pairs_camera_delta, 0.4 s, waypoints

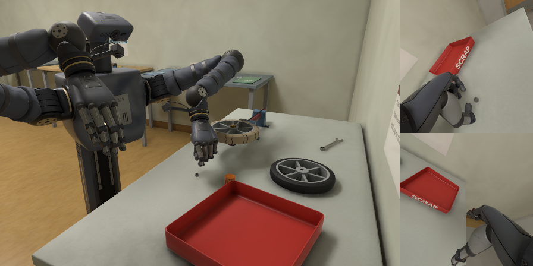R -196 11 586, 0 94 35, 67 26 -70, 96, tips 15 -12 123, 21 106 124, 4 106 125, -13 107 122, -28 104 102. L -2 98 876, 1 95 30, -21 -29 93, 18, tips 17 -23 106, 17 -70 108, 7 -43 74, -10 -40 65, -21 -39 58. Base. Camera 434, 0 -94 -35

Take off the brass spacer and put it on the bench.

R: position x=+0 y=+0 z=+0 rotation rx=-0.1 ry=+0.0 rz=+0.0 thumb thumb_x=+0 thumb_y=+0 thumb_z=+0 index index_x=+0 index_y=+0 index_z=+0 ring ring_x=+0 ring_y=+0 ring_z=+0 little little_x=+0 little_y=+0 little_z=+0 | L: position x=+42 y=-108 z=+12 rotation rx=+0.1 ry=+0.0 rz=+0.1 grip=-1 thumb thumb_x=+0 thumb_y=+0 thumb_z=+0 index index_x=+0 index_y=+0 index_z=+0 middle middle_x=+0 middle_y=+0 middle_z=+0 ring ring_x=+0 ring_y=+0 ring_z=+0 little little_x=+0 little_y=+0 little_z=+1 | base forward=+0 left=+0 turn_left=+0.0
